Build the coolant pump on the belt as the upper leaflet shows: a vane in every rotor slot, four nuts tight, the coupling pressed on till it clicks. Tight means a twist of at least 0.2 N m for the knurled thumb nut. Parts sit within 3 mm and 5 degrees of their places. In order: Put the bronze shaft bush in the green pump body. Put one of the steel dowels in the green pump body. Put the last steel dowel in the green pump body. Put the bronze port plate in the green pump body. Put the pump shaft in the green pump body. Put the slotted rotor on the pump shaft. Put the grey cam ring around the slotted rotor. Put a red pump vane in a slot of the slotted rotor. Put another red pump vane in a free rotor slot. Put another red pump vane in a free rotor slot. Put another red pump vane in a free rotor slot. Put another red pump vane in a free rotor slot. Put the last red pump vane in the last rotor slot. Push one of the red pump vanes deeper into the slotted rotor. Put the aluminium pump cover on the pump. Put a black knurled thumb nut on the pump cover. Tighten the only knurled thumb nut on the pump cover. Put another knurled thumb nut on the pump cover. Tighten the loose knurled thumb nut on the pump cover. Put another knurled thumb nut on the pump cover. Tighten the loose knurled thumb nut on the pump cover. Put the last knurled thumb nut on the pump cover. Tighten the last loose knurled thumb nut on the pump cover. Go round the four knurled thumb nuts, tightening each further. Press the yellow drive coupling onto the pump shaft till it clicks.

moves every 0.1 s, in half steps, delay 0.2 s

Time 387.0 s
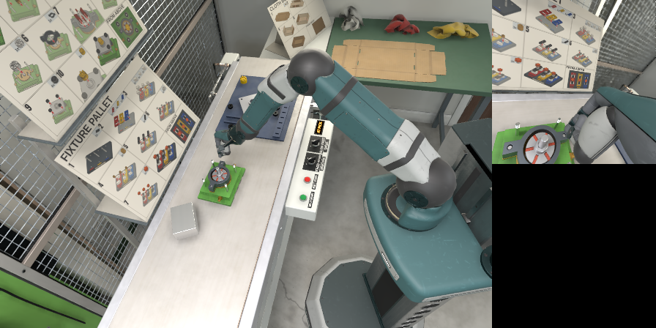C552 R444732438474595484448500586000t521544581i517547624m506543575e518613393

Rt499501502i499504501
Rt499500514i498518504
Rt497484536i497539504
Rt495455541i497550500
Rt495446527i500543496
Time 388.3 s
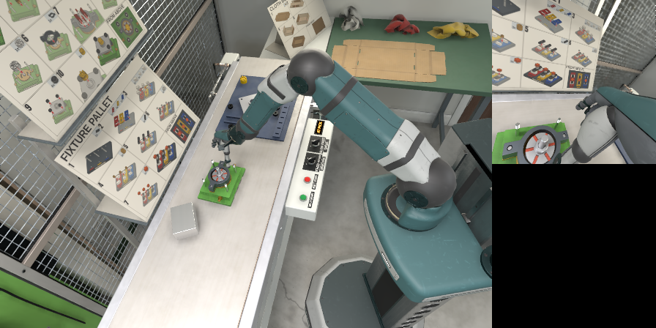C552 R445732437475595484447500585067t515491624i515603625m506543575e519611392

R571464449512476484500t500511500i500488500
R577460444512472482500t500506500i500489500
R579460442514472483500t500504500i500499500
R578462440514470483500t500509499i500496500m500500498
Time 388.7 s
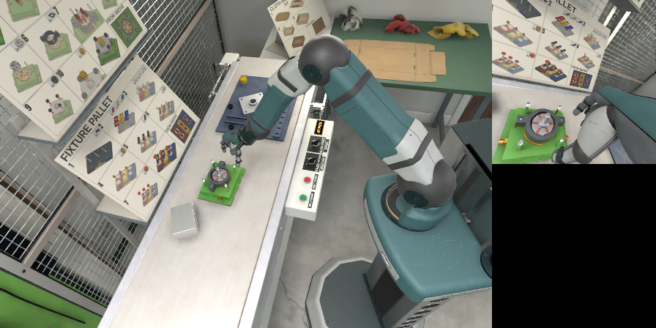C552 R460725428486598489435499576041t515509624i515586625m506543575e526600387

R575464443514472485500t500501500i500498500m500500499
R562470453511476486500t500504500i500492500m500500498
R547478466509482490500t500497500i500499500m500500501
R525488481
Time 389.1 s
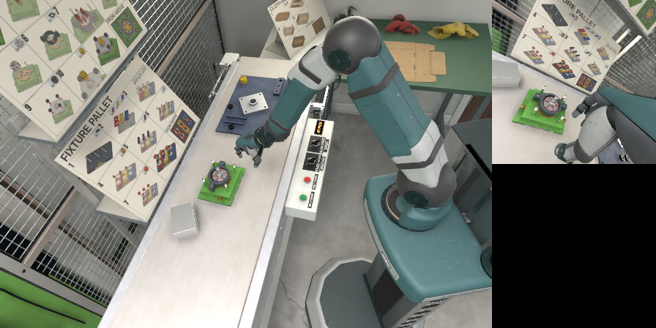C552 R474718419496600497423499564035t515513624i516583626m506543573e534591381

R508496494501496496500
hold
R498500500
hold
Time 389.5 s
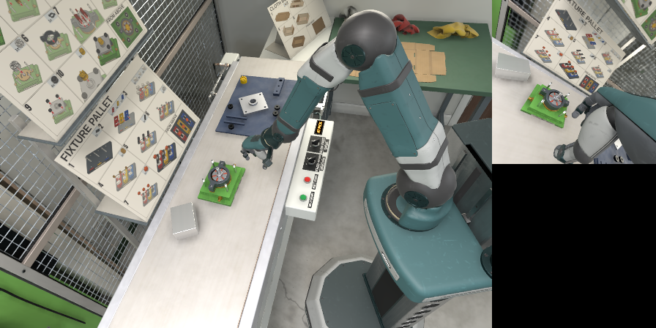C552 R478716415500600500419500558037t515511624i515582626m506543574e538586377

hold
R500498500
R498498500
hold
hold
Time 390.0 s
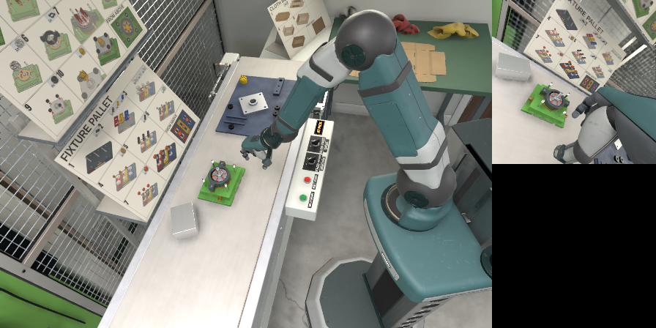C552 R478716415500600500419500558037t515511624i515582626m506543574e538586377

hold
B496500500
B484500500
B473500500
B470500500
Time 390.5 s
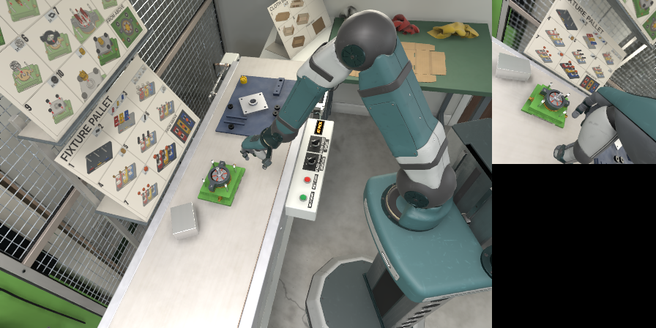C552 R480716415501600500419501558037t515511624i515582626m506543574e541586377

B480500500
B492500503
B500500509
R494502499500500500500 B501500518
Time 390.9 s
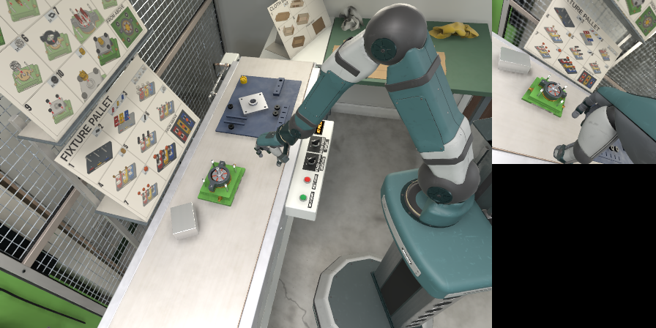C552 R490716417500600500419500558037t515511624i515582626m506543574e549586378

B500500528
B500500537
B500500546
B500500553
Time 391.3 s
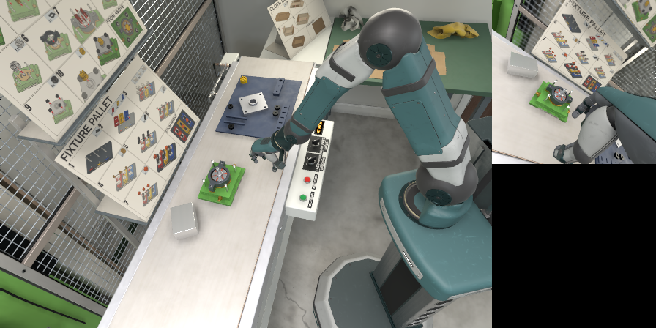C552 R486716410500600500415500553037t515511624i515582626m506543574e548586376

R499500498 B500500560
B500500566
B500500572
B500500577
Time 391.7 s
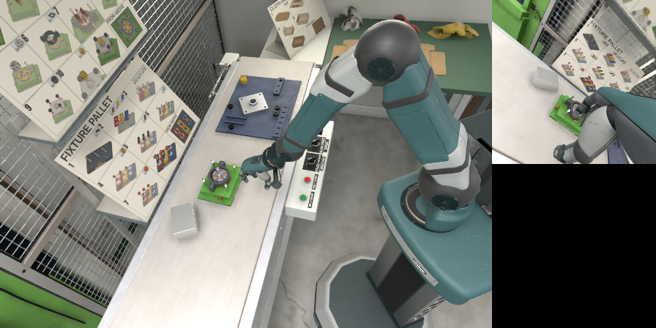C552 R477716387500600500407500537037t515511624i515582626m506543574e545586365

B500500581
B500500584
B500500585
R500500498 B500500586
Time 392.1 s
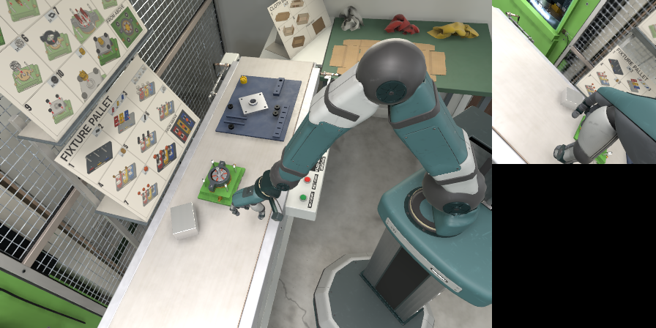C552 R472716358500600500401500515037t515511624i515582626m506543574e543586351

B500500586
B500500584
B500500582
B500500579
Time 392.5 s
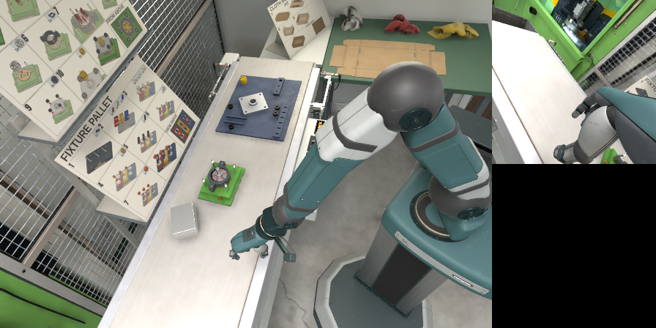C552 R475716330500600500400500493037t515511624i515582626m506543574e545586341

B500500575
R500500500 B500500569
B500500562
B500500556
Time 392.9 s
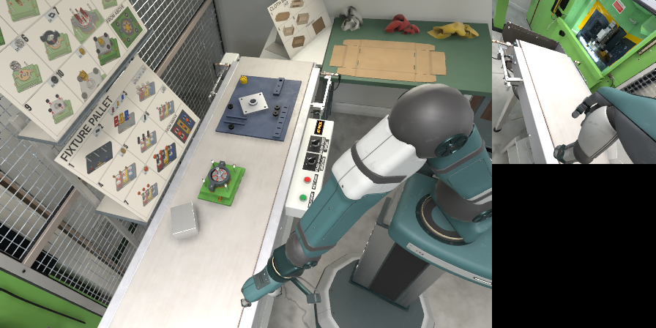C552 R483716302500600500404500471037t515511624i515582626m506543574e549586328

R500500500 B500500549
B500500540
R500500502 B500500531
B500500522
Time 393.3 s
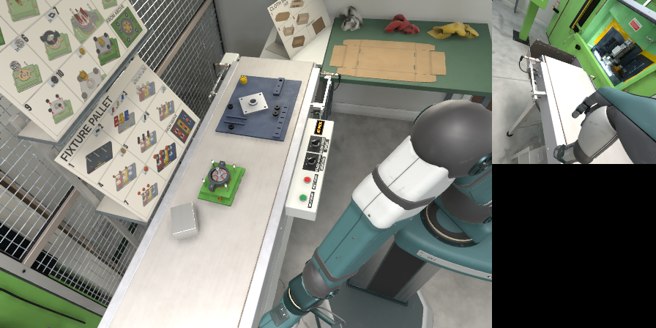C552 R493716283500600500410500455037t515511624i515582626m506543574e555586318

B500500513
R498500501 B498500505
B492500500
B481500499
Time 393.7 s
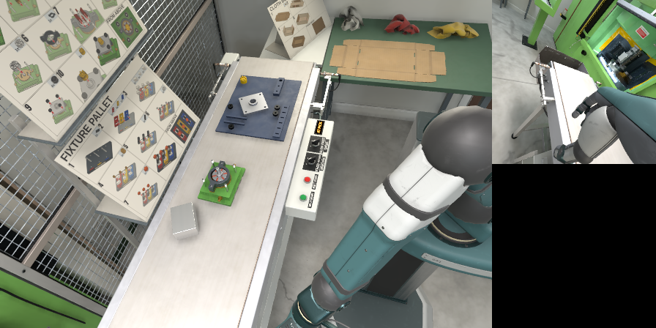C552 R496716279500600500413500452037t515511624i515582626m506543574e557586317

R501498502 B469500499
B458500500
B449500500
B441500500
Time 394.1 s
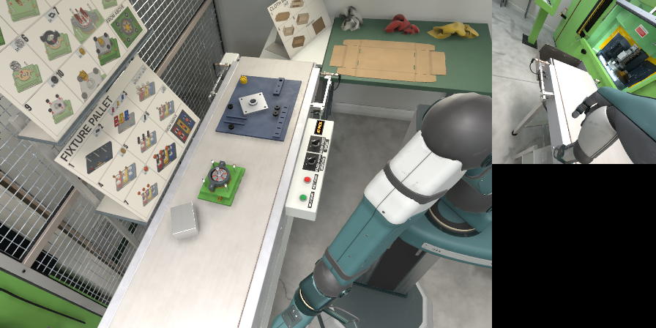C552 R499716290500600500412500452037t515511624i515582626m506543574e560586328

B436500500
B433500500
B431500500
B431500500
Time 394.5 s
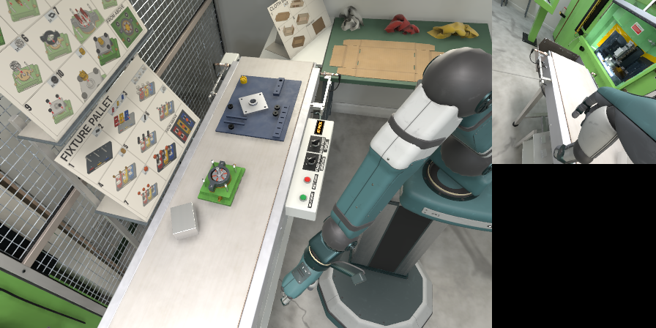C552 R506716311500600500412500452037t515511624i515582626m506543574e565586346

B434500501
B439500501
B445500500
B454500500
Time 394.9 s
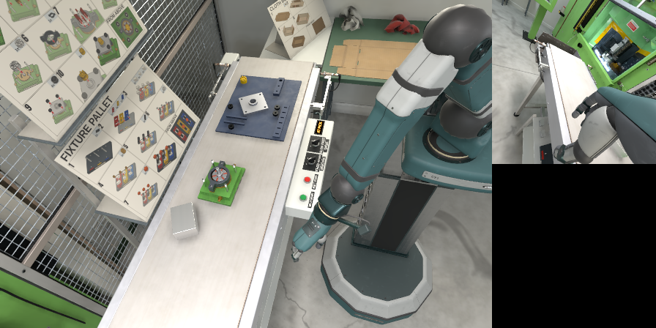C552 R514716338500600500413500452037t515511624i515582626m506543574e574586373

B464500500
B475500500
B487500500
B496500498
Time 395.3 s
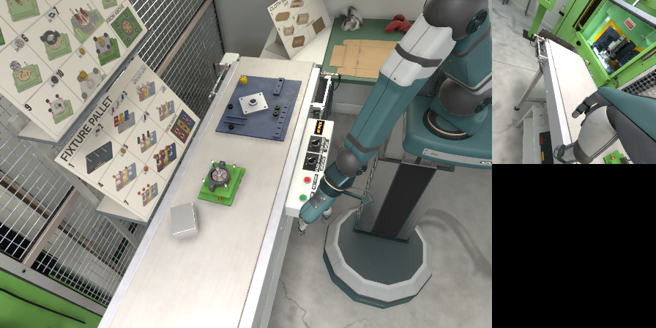C552 R520716355500600500413500451037t515511624i515582626m506543574e579586392

B501500493
B501500486
B500500479
B500500472
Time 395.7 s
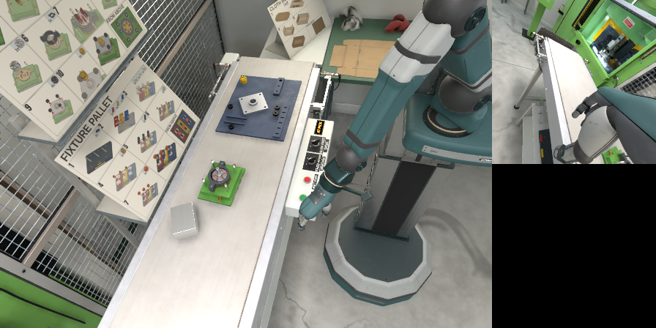C552 R519716358500600500412500453037t515511624i515582626m506543574e580586395

R500500502 B500500465
B500500458
B500500452
B500500446
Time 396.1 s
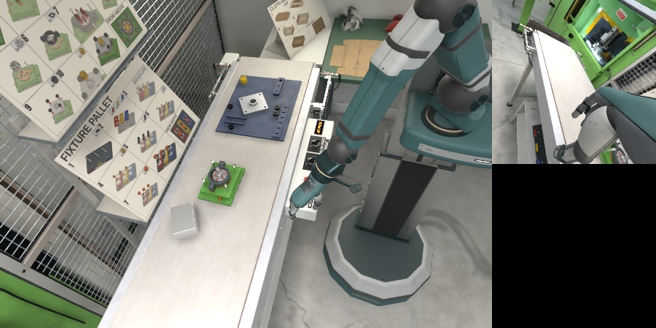C552 R512716369500600500408500462037t515511624i515582626m506543574e576586400

R500498502 B500500441
B500500435
R500500502 B500500431
B500500426
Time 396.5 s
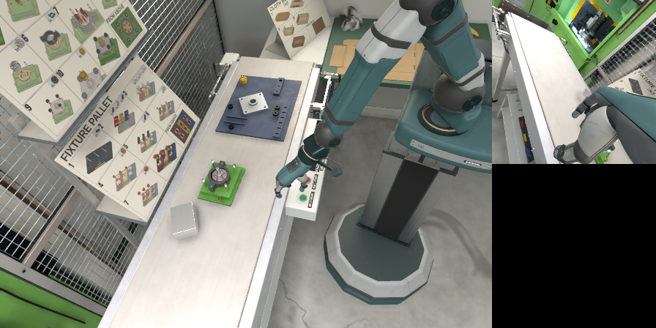C552 R504716386500600500403500475037t515511624i515582626m506543574e573586406

B500500423
B500500419
B500500417
B500500414
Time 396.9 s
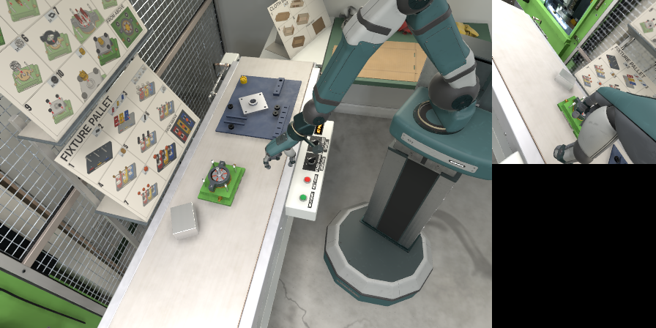C552 R497716417500600500400500500037t515511624i515582626m506543574e568586421

B500500413
B500500412
R500500502500502500500 B500500411
B500500411
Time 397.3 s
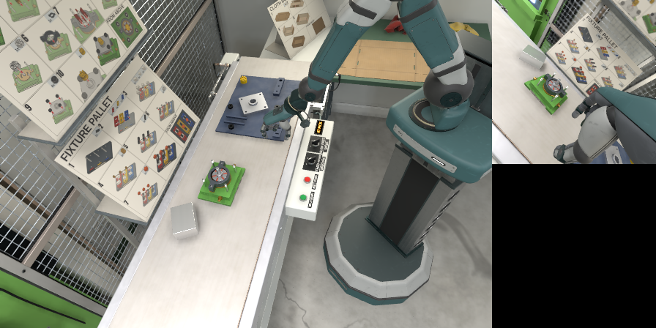C552 R497716446500600500402500522037t515511624i515582626m506543574e567586432

R500500500500500500500 B500500412
B500500413
B500500415
B500500417
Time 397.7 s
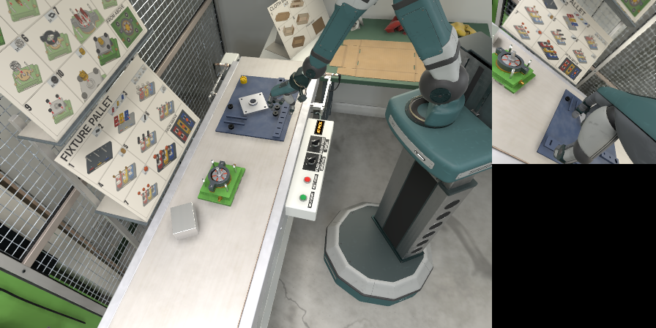C552 R506716482500600500413500549037t515511624i515582626m506543574e570586450

B500500421
B500500425
B500500429
B500500433
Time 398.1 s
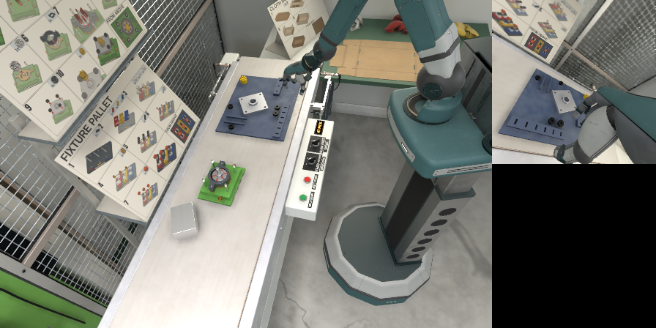C552 R521716508500600500426500567037t515511624i515582626m506543574e576586462

B500500438
B500500443
B500500449
B500500455
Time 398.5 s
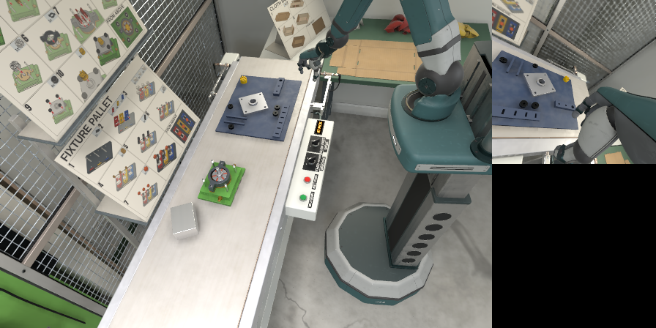C552 R536716525500600500440500580037t515511624i515582626m506543574e582586471

B500500462
B500500469
R500500498 B500500475
B500500482
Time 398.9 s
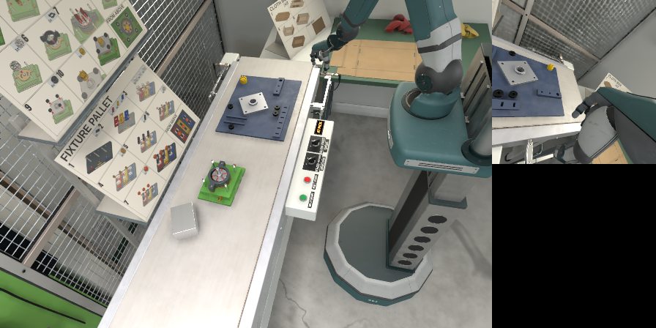C552 R548716535500600500449500586037t515511624i515582626m506543574e587586476

R498500500 B500500489
B502500496
B512500500
B527500501
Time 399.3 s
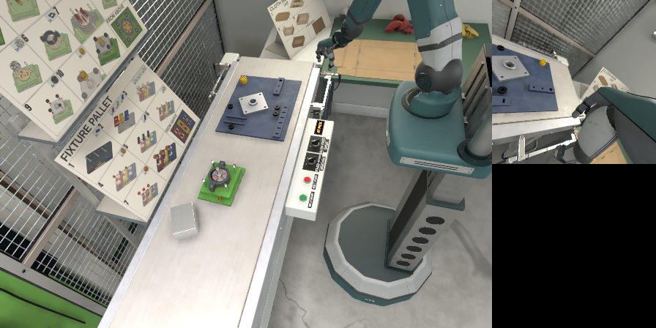C552 R551716538500600500452500588037t515511624i515582626m506543574e588586477

B542500500
R491502502 B550500500
B551500500
B543500500
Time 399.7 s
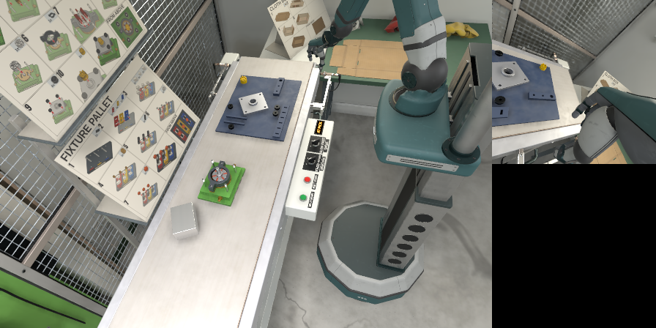C552 R536716542500600500452500588037t515511624i515582626m506543574e574586481

B528500499
hold
hold
hold
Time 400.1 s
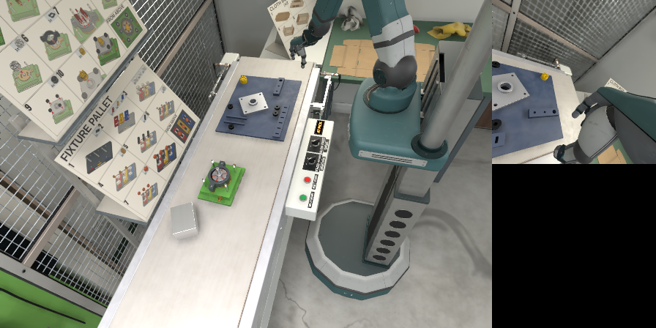C552 R524716546500600500453500588037t515511624i515582626m506543574e562586485

hold
hold
hold
hold
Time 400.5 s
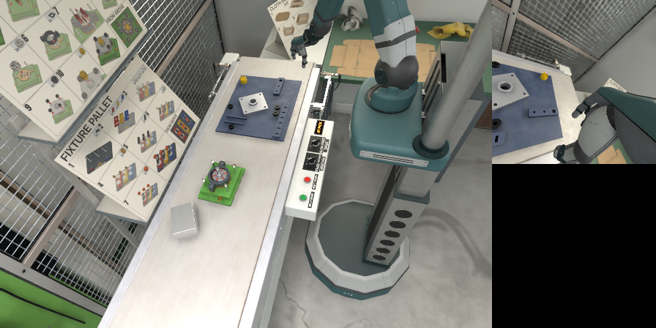C552 R525716546500600500453500588037t515511624i515582626m506543574e563586485

hold
hold
R478516499500496500500
R455532500500492502500
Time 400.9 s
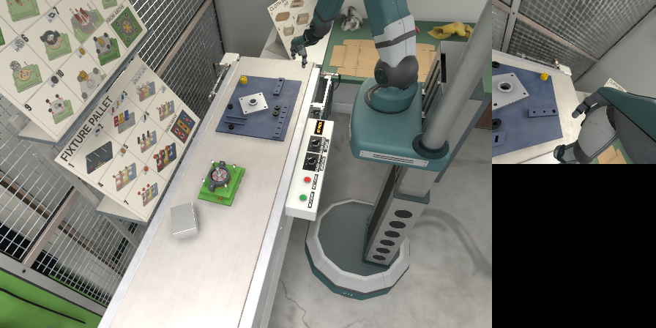C552 R525716546500600500453500588037t515511624i515582626m506543574e563586485

R431550498498490501500
R414562498497488503500
R406568497499486504500
R402568496499486504500
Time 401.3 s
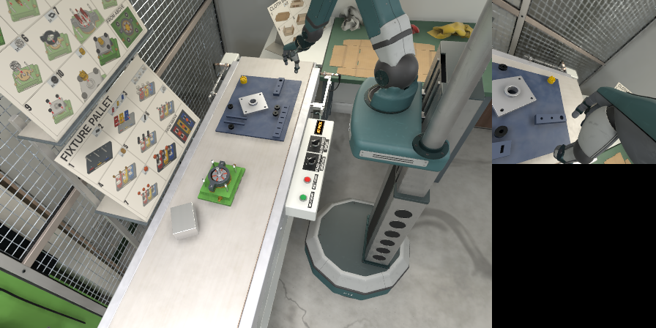C552 R513725546499600498447501585037t515511624i515582626m506543574e554594491

R402568496499488504500
R402568496499488504500
R402568496499490504500
R404566496499490504500
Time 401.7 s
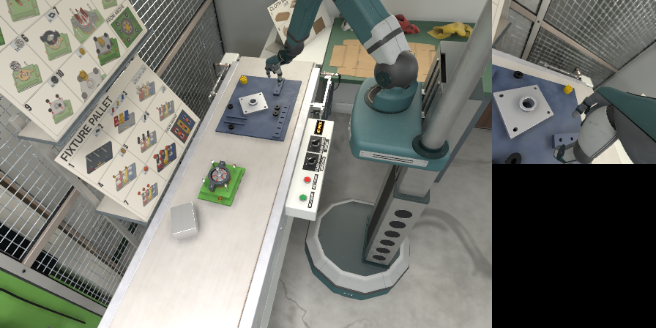C552 R493739545497600497439501579037t515511624i515582626m506543574e540608497

R419556495499492504500
R439542496
R467522499500498502500
hold
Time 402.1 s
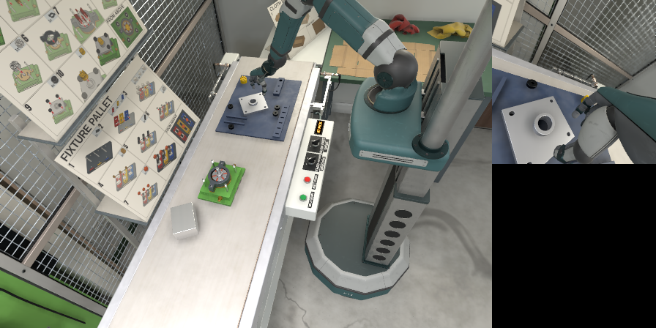C552 R478750545496600496435501576037t515511624i515582626m506543574e531619498

R497500497
hold
hold
hold
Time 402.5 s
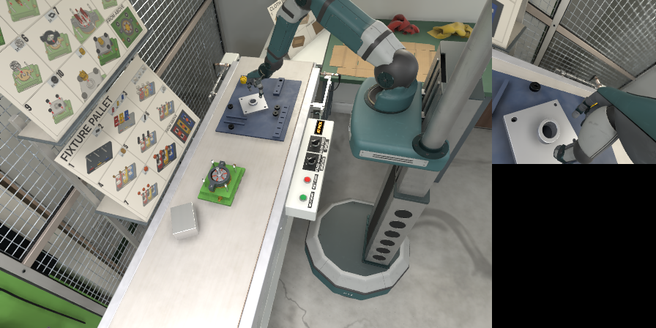C552 R475752545496600495434501575037t515511624i515582626m506543574e529622498

R489506487500498502500
R479514477
R481528477500498502500
R487538485
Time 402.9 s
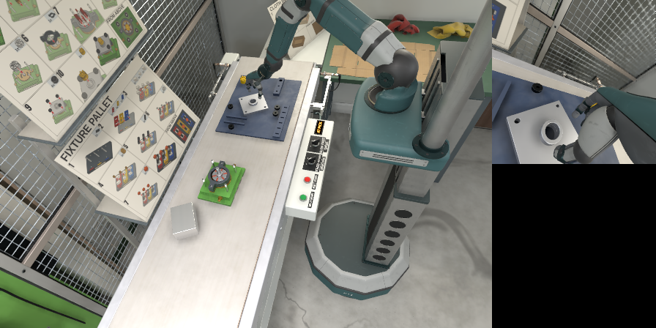C552 R473754542495600495434500575037t515511624i515582626m506543574e528623498

R494538492
R499528498500500500500
R500514500
hold
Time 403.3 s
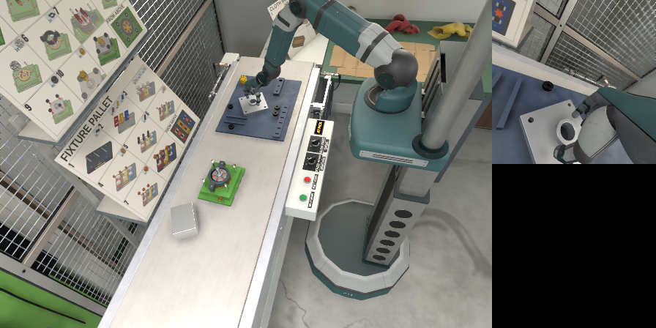C552 R471761540494600495433500574037t515511624i515582626m506543574e525629498

R500500500
hold
Rt500505500i500495500
hold
Rt500505500
Rt500504500i500495500
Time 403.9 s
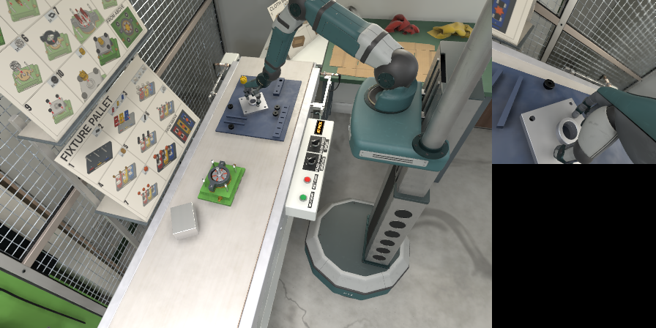C552 R471761540494600495433500574034t515513624i515580626m506543574e525630498

Rt500504500i500495500
Ri500495500
Rt500503500i500495500
Rt500499500i500499500
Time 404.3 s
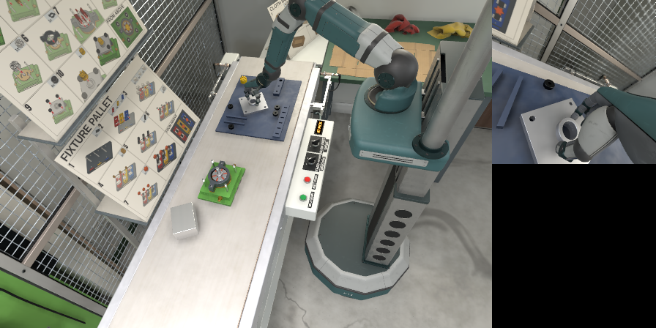C552 R471761540494600495433500574027t515517624i516576626m506543574e525630498

Rt500514498i501485497m500500498
Rt502530492i503470490m500500497
Rt504540485i506461483m500500497
Ri506462484m500500497
Rt504540485i507461483m500500497
Rm500500497
Rm500500497
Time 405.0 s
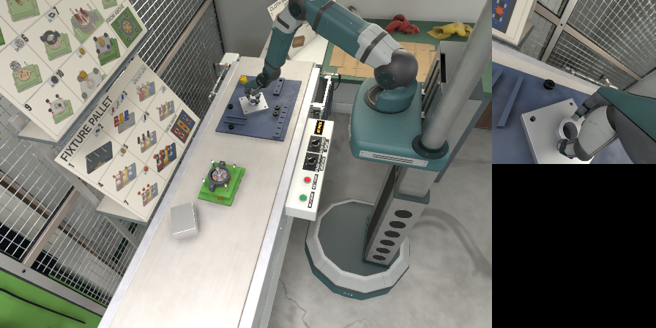C552 R471761540494600495433500574022t516521624i515572625m506543570e525630498

Rt502533489i504466488m500500497
Rt502526493i503473492m500500497
Rt501520495i501479494m500500497
Rt502525493i500475492m500500497
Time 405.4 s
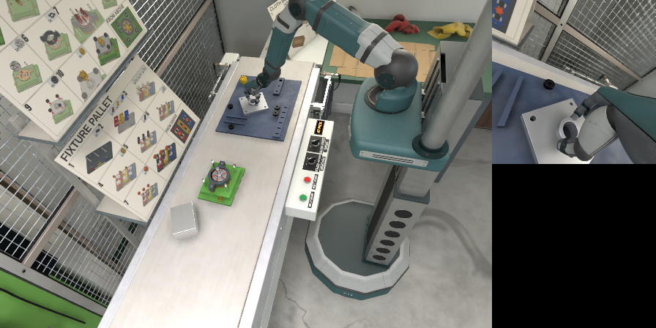C552 R471761540494600495433500574022t516521624i517572625m506544567e525630498

Rt502519496i500481495
Rt503523494i502477493m500501498
Rt504527492i503473491
Rt504532490i503470489
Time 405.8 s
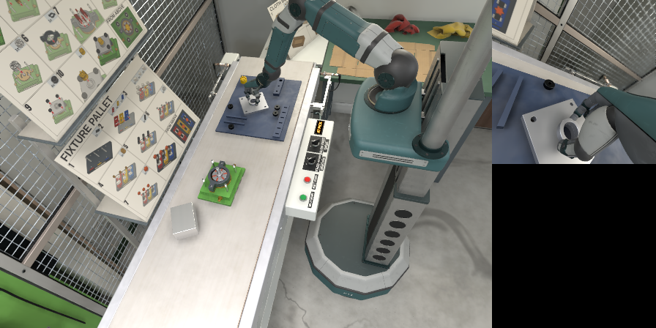C552 R471761540494600495433500574022t514520624i516572625m506544563e525630498

R500500502502496499500i503469489m500501500
R500500500505490495500t504525494i503476493
R500500500508482492500t503524494
R498500500511476488500t502519496i503482496
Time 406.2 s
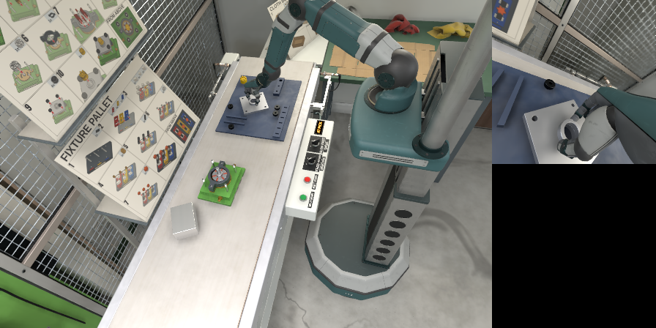C552 R471761540496600496431500572023t515520624i514571625m506545562e525630498

R497500497515472487500t500521495i503480495
R497500495518468486500t499526493i504476493
R497500495520468486500t499529491i505471490
R497502495519468488500t499533489i506467488
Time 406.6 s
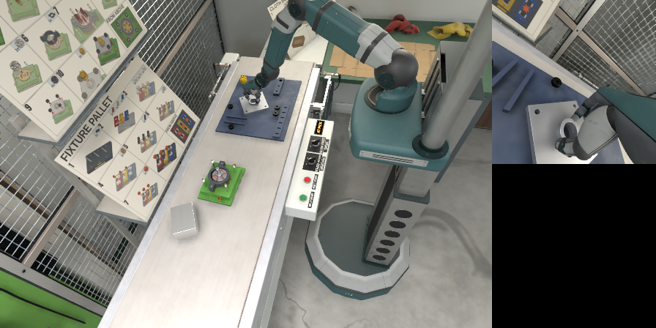C552 R471761540505600507418500558023t519521624i515572625m506545562e524630497

R497502493519470490500t499536487i505464485
R497502493521470490500t499539485i507461483
R499502494520474492500
R499502496516480493500
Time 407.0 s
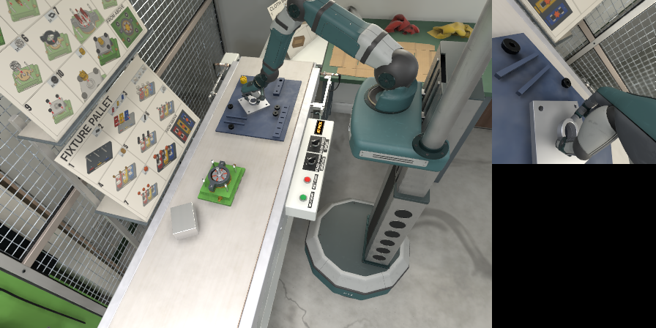C552 R471761540509597522408500538021t519522624i516571625m506545562e523630496

R499502498507490497500
R498502500496504501500
R500500502486516505500
R500500502482524508500
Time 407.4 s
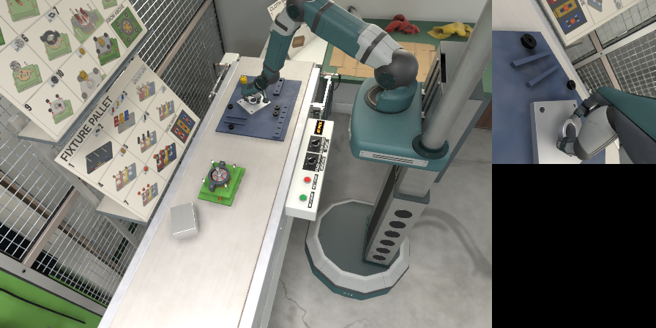C552 R471761540509595528405500532021t516522624i516570625m506545562e523630496

R501500504479528510500
R501500504479530510500
R501500504482528508500t505536487i504465485
R503500505486522507500t506529491i502472490m500500499
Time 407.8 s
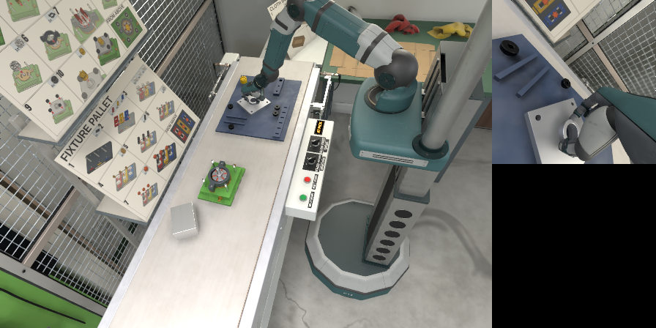C552 R471761540507599513413499549020t512522624i517570625m506545562e524630497

R503500505491514504500t507521495i501479494
Rt508523494i503477493
Rt508528492i504473491
R502500500500502500500t507532489i504470488m500500501
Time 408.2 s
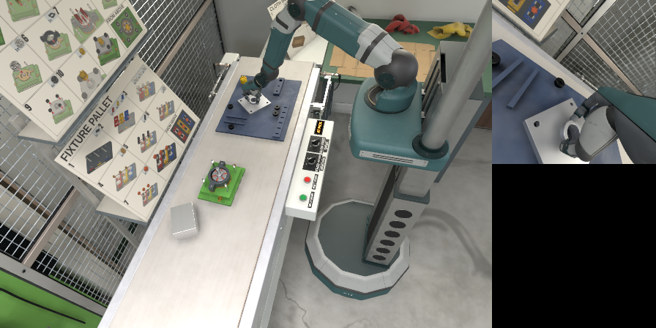C552 R471761540504600506419500558021t512522624i516570625m506545562e524630497

Rt507536487i504466486
Rt506529491i502472490
R500492500500500500500t505522494i501480494m500500499
R500476500t506526492i504476492
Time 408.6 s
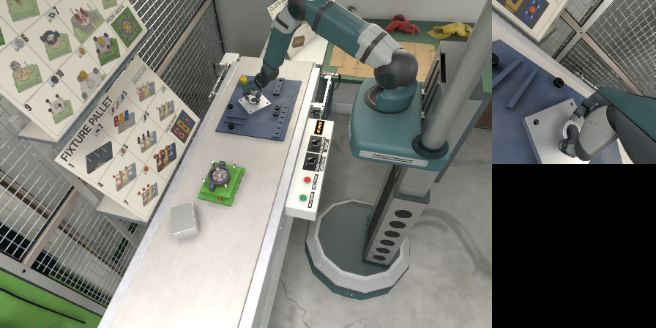C552 R471761540504600506419500559020t513522624i515570625m506545562e524629497

R497456493t505530490i503472490m501500500
R494442480500496500500t504534488i504468488
R488428462500492500500t503537486i504465485m500500501
R483420441500488500500t503539485i505463484
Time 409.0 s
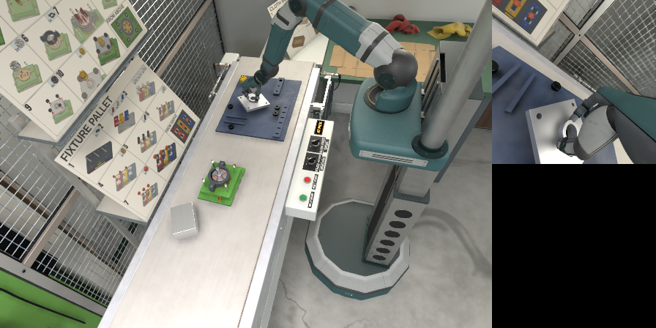C552 R471754538504600505419500558021t517522624i517570625m507545562e525623495

R478416425500486500500i502463483
R476416418500484500500
R475428412498484500500t502523489i504480490
R473438405498482500500
